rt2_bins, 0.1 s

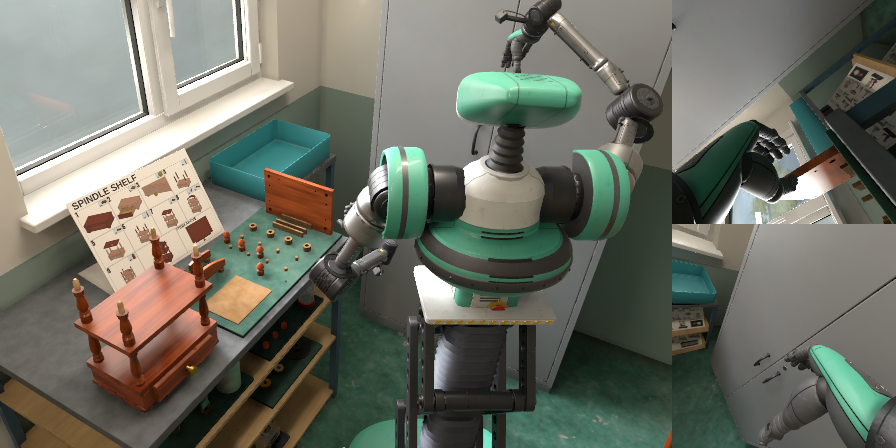R 556 -168 570, 0 0 -100, 100 0 0, 96, tips 15 -12 123, 21 106 124, 4 106 125, -13 107 122, -28 104 102. L 513 284 89, 51 86 0, -86 51 0, 30, tips 15 -24 124, 21 -69 125, 4 -70 125, -13 -70 122, -27 -72 109. Base. Camera -998 390 1112, 82 -4 -57, -3 -100 3

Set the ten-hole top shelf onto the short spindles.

0 128 128 128 128 128 128 0 128 128 128 128 128 128 128 128 128 128 128 128 128 128 128 129 129 128 128 128 128 175 128 128 128 128 128 128 128 128 128 128 128 128 128 128 128 128 128 128
